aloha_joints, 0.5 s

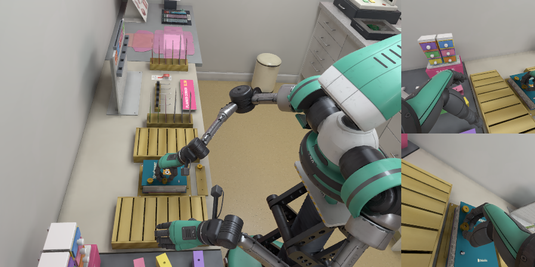R joints 60 44 -74 99 26 -78 81, 557 -192 34, 4 -2 -100, 92 -39 5, 10, tips 14 36 123, 23 66 125, 5 57 122, -10 43 55, -22 42 51. L joints 31 24 -14 107 44 -78 37, 546 114 171, 1 -56 -83, -100 0 -1, 96, tips 15 12 123, 21 -106 124, 4 -106 125, -13 -107 122, -28 -104 102. Torso joints 299. Base. Camera 640 632 1001, -18 -73 -65, -98 16 9
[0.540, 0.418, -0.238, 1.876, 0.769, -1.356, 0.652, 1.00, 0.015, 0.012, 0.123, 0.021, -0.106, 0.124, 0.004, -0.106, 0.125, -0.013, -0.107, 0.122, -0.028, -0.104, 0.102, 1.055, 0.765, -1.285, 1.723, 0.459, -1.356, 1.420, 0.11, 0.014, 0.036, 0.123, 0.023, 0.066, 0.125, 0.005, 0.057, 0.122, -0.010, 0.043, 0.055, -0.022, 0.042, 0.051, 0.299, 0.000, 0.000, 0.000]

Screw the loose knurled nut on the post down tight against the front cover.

[0.541, 0.418, -0.237, 1.873, 0.771, -1.354, 0.650, 1.00, 0.015, 0.012, 0.123, 0.021, -0.106, 0.124, 0.004, -0.106, 0.125, -0.013, -0.107, 0.122, -0.028, -0.104, 0.102, 1.071, 0.794, -1.278, 1.705, 0.561, -1.236, 1.230, 0.16, 0.013, 0.033, 0.124, 0.025, 0.068, 0.126, 0.004, 0.060, 0.123, -0.010, 0.043, 0.055, -0.022, 0.042, 0.051, 0.299, 0.000, 0.000, 0.000]
